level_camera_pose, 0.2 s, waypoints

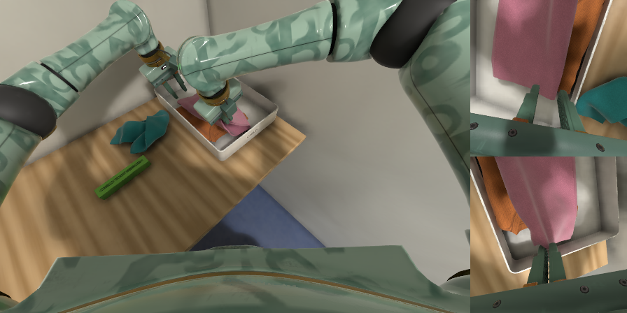R -23 365 341, 16 94 29, 69 -32 65, 4. L -193 384 482, 21 97 12, -71 24 -66, 30. Base. Camera 484, 0 87 50, 100 0 0
R494591335516594529569468565004 L452596371521597512429524434030 B500500500

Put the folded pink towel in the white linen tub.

R493593333516595528569469565000 L452596370
